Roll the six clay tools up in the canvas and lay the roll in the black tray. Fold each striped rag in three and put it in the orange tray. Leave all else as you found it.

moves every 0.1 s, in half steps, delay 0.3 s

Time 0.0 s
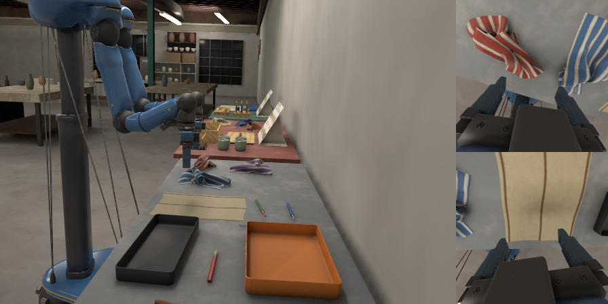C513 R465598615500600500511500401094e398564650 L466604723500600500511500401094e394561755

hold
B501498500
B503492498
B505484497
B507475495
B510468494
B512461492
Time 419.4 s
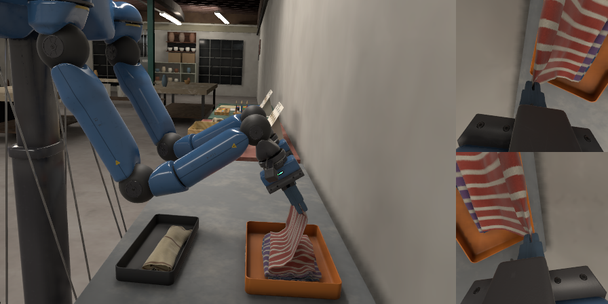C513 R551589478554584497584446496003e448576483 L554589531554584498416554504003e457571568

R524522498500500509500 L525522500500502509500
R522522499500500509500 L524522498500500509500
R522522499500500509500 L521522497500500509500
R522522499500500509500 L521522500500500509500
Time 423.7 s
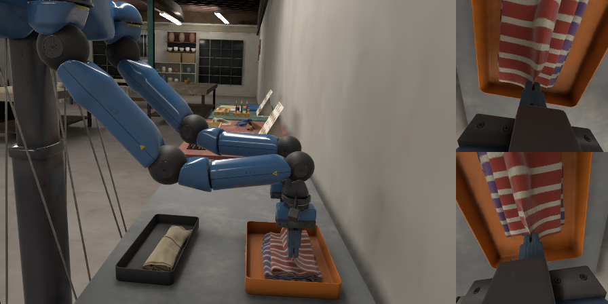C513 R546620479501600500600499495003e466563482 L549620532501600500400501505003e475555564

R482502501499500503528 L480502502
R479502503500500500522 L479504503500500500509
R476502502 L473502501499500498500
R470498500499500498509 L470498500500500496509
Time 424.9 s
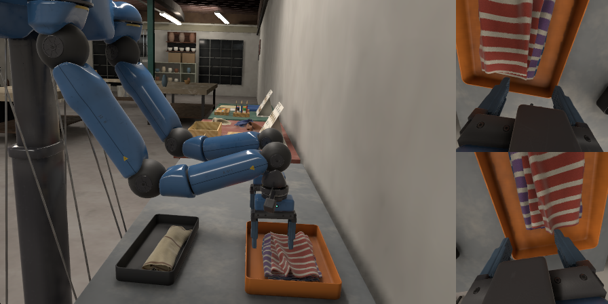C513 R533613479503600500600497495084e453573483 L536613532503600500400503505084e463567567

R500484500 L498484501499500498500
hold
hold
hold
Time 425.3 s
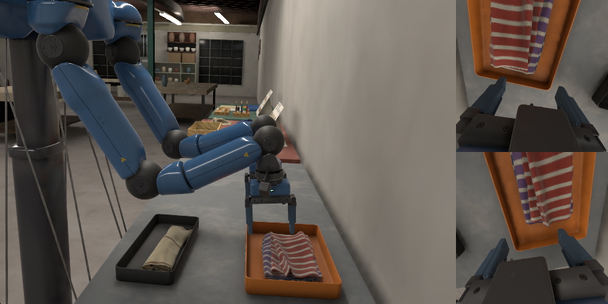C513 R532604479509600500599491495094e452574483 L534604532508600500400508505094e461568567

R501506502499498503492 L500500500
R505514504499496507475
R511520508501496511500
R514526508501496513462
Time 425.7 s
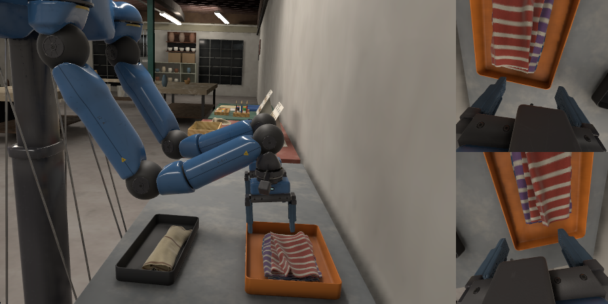C513 R532603479509600500599491495094e452574483 L534603533509600499401509505094e461568568

R514528508499494514500
R514528508501494513474
R512528509501494513500
R512528509499494514481
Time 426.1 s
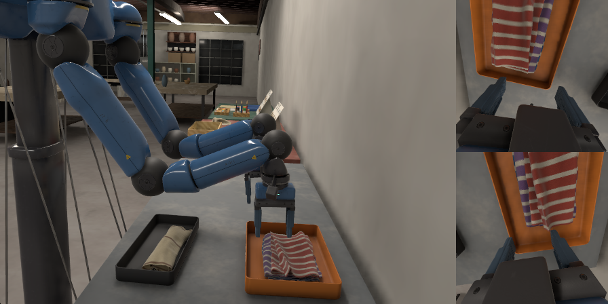C513 R534608481501600500600499498061e457571483 L534603533509600499401509505094e461568568

R514530508499494514500
R516534507501494513488
R513536507501494513500
R510534506500494512500
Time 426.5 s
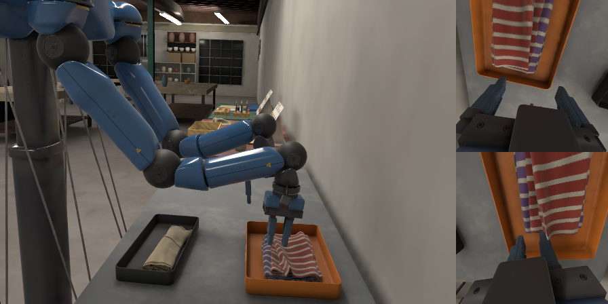C513 R537615483489599499599511503021e464565484 L534603533509600499401509505094e461568568

R506526503499496510500
R502520504498498505500
R499518503499498503500
R497518499500498500503
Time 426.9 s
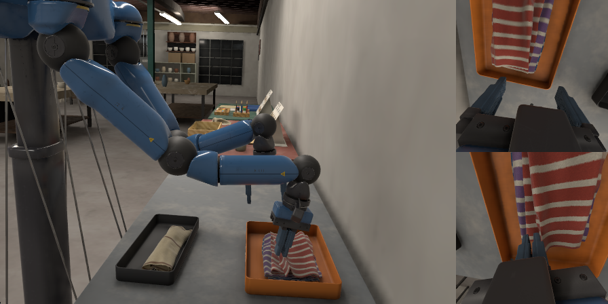C513 R540623484479598499597521508008e473557485 L534603533509600499401509505094e461568568

R497516499500500500503
R496516500500500500503
R494512501501500497503
R488510500500500500496
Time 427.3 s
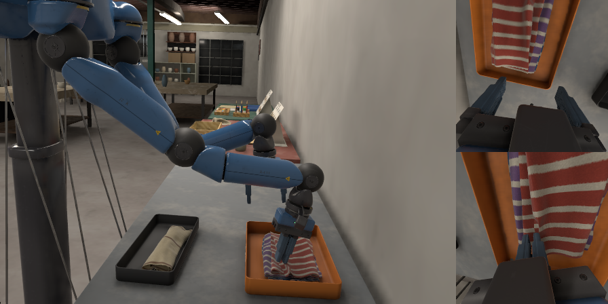C513 R540627485476597498597524509008e476553485 L534603533509600499401509505094e461568568

R486504499
R487500501
R485500502500500500497
R485498502500500500503
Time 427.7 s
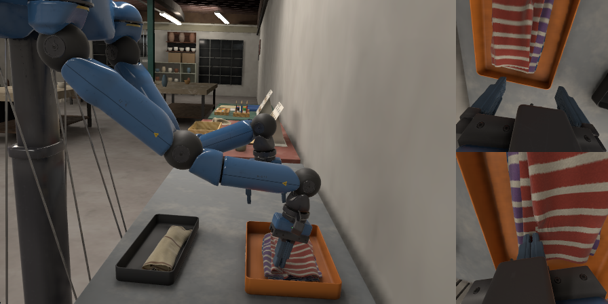C513 R538630485476597498597524509003e475554485 L534603533509600499401509505094e461568568

R489492501
R491482500502500499520
R486468499502500495500
R477458499500500488530
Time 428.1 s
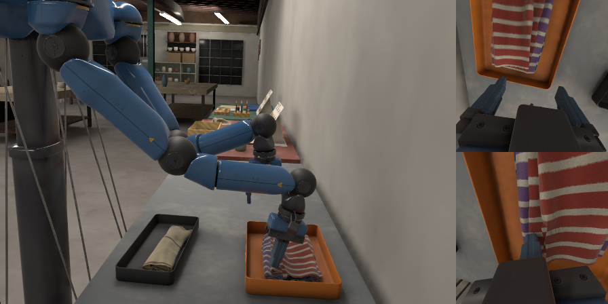C513 R535630485476597498597524509000e471559485 L534603533509600499401509505094e461568568

R471450498500500484500
R469446497502500483526
R470450499502500483500
R474458498500500484515
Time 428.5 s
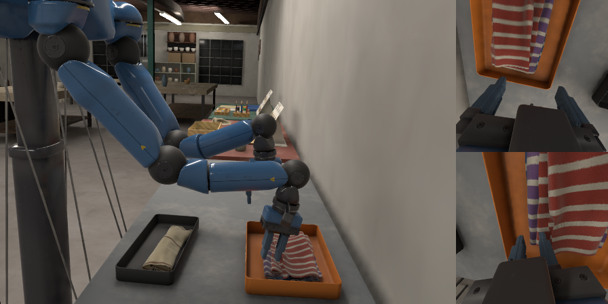C513 R532624485481598498598520509034e464566485 L534604533509600499401509505094e461568568

R481470499500500488500
R488480500501500490500
R494490501
hold
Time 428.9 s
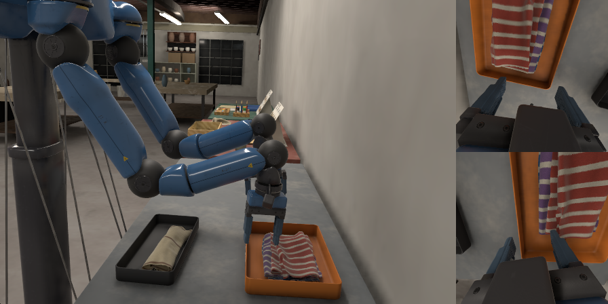C513 R526613484494600499599506509069e452574485 L534603533509600499401509505094e461568568

R500498500
hold
hold
hold
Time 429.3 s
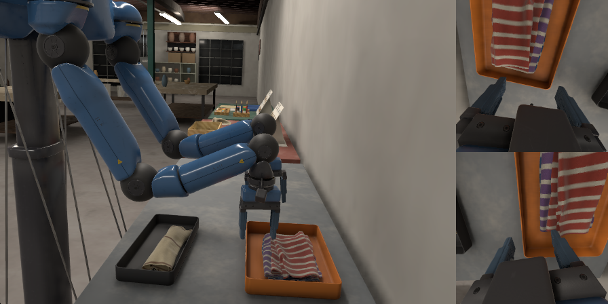C513 R524610484499600500600501509069e449576485 L534603533509600499401509505094e461568568

R497490495500502496503 L497492506500500496500
R495480487500502488505 L492482514500500491500
R490466478501504481500 L486472524501500486500
R486456471501504477505 L482464530500500479500
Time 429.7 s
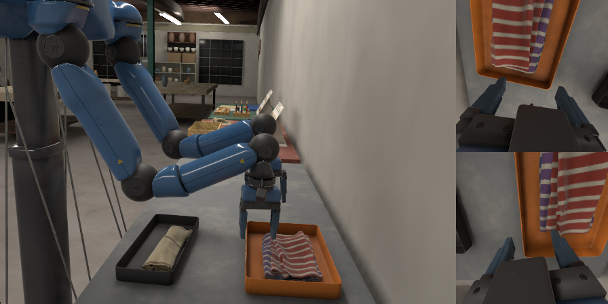C513 R524610484499600500600501509069e449576485 L534603533509600499401509505094e461568568

R484448468500504475500 L478458535498500476500
R485446465501506472504 L477454538498500476500
R487444464501506470500 L478454539500500475500
R487444464501506470504 L478454539500500475500
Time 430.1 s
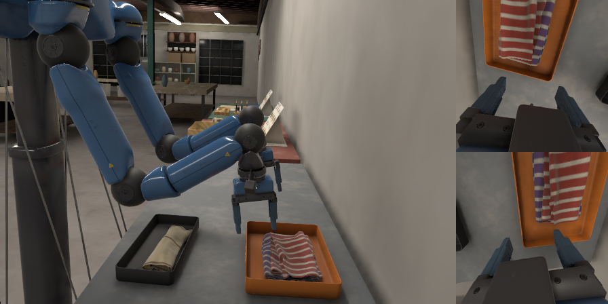C513 R522602479514599500599486507078e443578483 L531597538522597499403522505094e455573571

R486444462500506470500 L478452539499498473500
R486442462500506470504 L478452539499500473500
R485444465500506470500 L477454538498500476500
R486448467501506472500 L478456535499500478500
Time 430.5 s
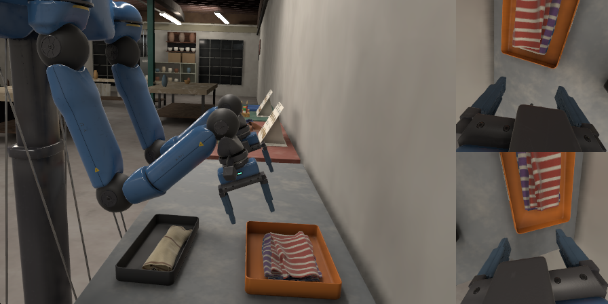C513 R519589471537593500593463502086e435582481 L526586547541591498409541505094e445579576

R489456472501504477500 L482462530500500479500
R492462477499504482504 L487470526500500484500
R494472481499502487500 L492478518500498488500
R495480487500502488500 L493486513501500493500
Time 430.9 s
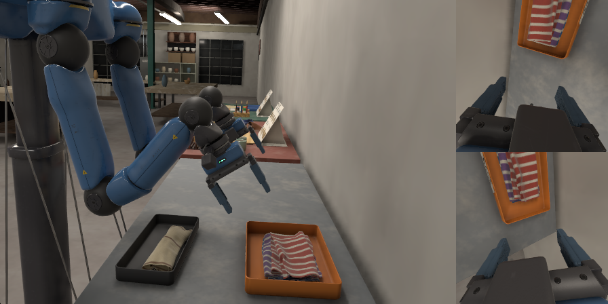C513 R516577463556583498583444498090e428584479 L521576555558582497418558504094e436583581

L496492505500500496500
R500498500 L498496501
hold
hold
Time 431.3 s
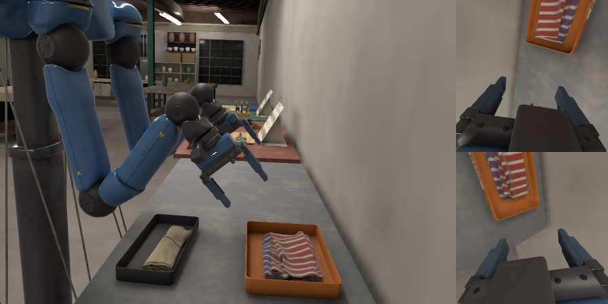C513 R514571459564577497576436496094e425584478 L519572559564577497423564504094e431584584

R500500500
hold
hold
hold
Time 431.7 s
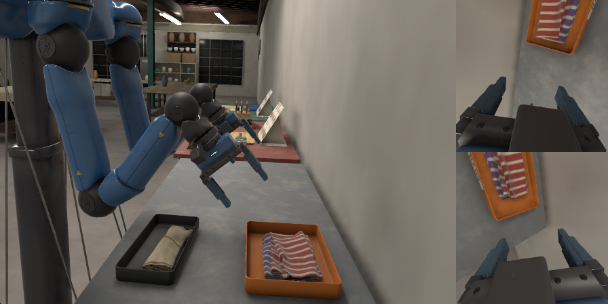C513 R514571459564577497577436496094e424584478 L519571559564577497424564503094e431584584

hold
hold
hold
hold
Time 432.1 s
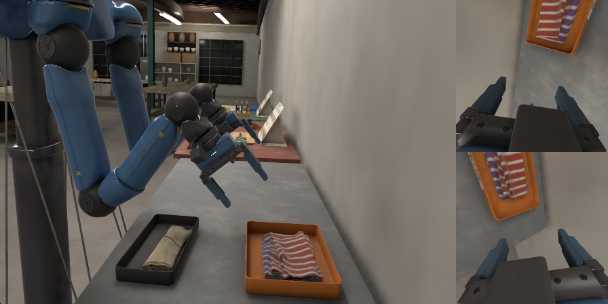C513 R514571459564577497577436496094e425584478 L519571559564577497424564504094e431584584

done
